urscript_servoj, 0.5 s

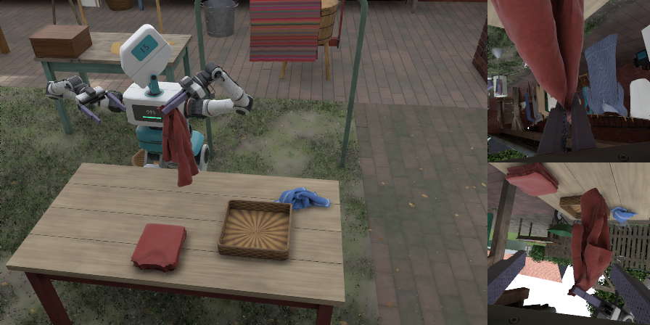R joints 136 65 -94 119 130 -41 -2, 414 -64 1174, 44 84 -31, -89 46 0, 128. L joints 130 58 -75 80 121 -76 -8, 509 239 1276, 63 -66 -41, 72 69 0, 7. Torso joints 199. Base. Camera 1881 855 2106, -78 -17 -60, -19 98 -3
servoj([2.3752, 1.1276, -1.6397, 2.0732, 2.2638, -0.7075, -0.0432]) # right
rq_move(0) # right
servoj([2.2753, 1.0183, -1.3073, 1.3919, 2.1089, -1.3252, -0.1384]) # left
rq_move(242) # left
set_torso([0.199])
set_base([0.000, 0.000, 0.0000])

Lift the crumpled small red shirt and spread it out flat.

servoj([2.2844, 1.0076, -1.5919, 1.9603, 2.3484, -0.7048, -0.1725]) # right
rq_move(46) # right
servoj([2.2545, 0.9725, -1.3012, 1.2587, 2.2558, -1.4202, -0.3277]) # left
rq_move(243) # left
